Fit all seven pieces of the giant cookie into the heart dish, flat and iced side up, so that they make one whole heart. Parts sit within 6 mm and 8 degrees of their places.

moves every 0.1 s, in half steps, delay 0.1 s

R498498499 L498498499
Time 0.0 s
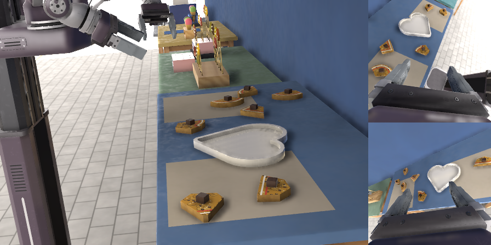C518 R470545560580554527512530405094e421446547 L476554662515570430404493472094e453446696

B504498496
B513492486
L502500499 B525485472
B536477459
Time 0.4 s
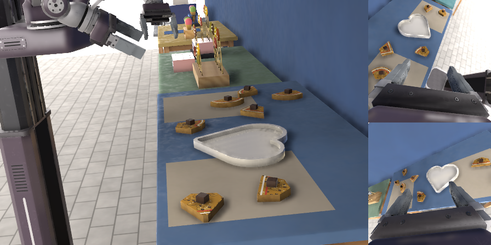C518 R470544555581553523508529405094e423445543 L480553657513570429403493475094e461446690

B545471449
B551467442
B552466440
B550468443
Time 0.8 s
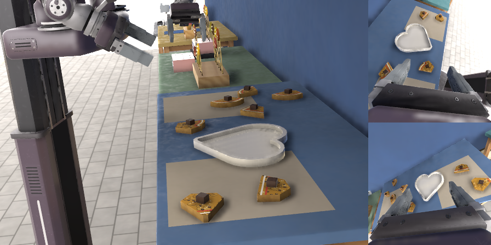C518 R479545528584554510492530405094e428445525 L506554626501570429401492491094e490446664

R493498502 B544472450
B536477458
B525484470
B513492485
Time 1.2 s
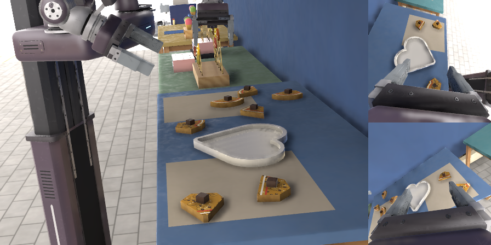C518 R481546506584554500481530407094e430445511 L520554601492570429400492504094e509446641

hold
hold
hold
hold
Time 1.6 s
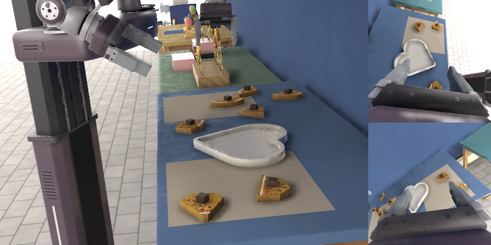C518 R480545507584554499480530407094e431445510 L519554601492570429400493504094e510446640

hold
hold
hold
hold
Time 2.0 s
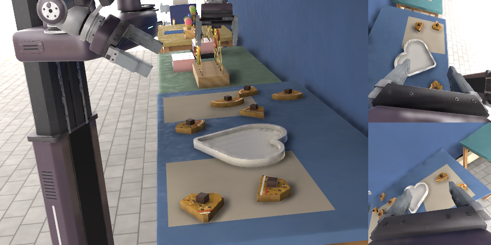C518 R481545506584554499480530407094e431446510 L520554600492570429400493505094e510446640

hold
hold
R500500500 L500500500
R500510500e500512500 L500510500e500512500
